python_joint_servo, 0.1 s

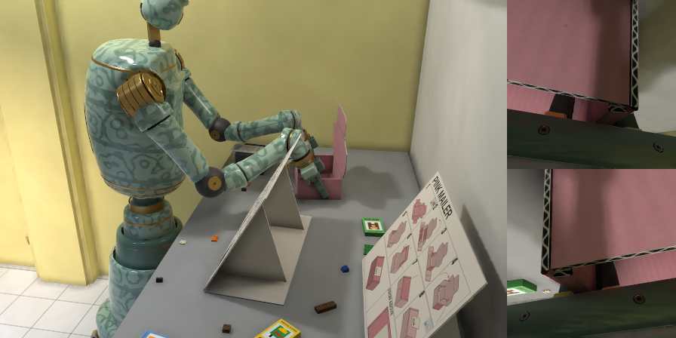R joints 40 6 -28 87 34 -101 61, 614 -144 824, 53 -4 -85, 6 100 -1, 9. L joints 41 -5 -26 78 27 -96 53, 623 65 823, 52 -4 -85, 5 100 -2, 28. Torso joints 299. Base. Camera 368 -1506 1495, 1 92 -39, 100 -2 -1
right.servo_j([0.690, 0.109, -0.480, 1.513, 0.600, -1.761, 1.067])
right.gripper.move(0.009)
left.servo_j([0.721, -0.092, -0.446, 1.365, 0.471, -1.680, 0.928])
left.gripper.move(0.028)
torso.move(0.299)
base.move(0.000, 0.000, 0.000)

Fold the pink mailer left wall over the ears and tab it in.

right.servo_j([0.689, 0.108, -0.480, 1.519, 0.600, -1.761, 1.066])
right.gripper.move(0.006)
left.servo_j([0.708, -0.087, -0.461, 1.382, 0.439, -1.654, 0.940])
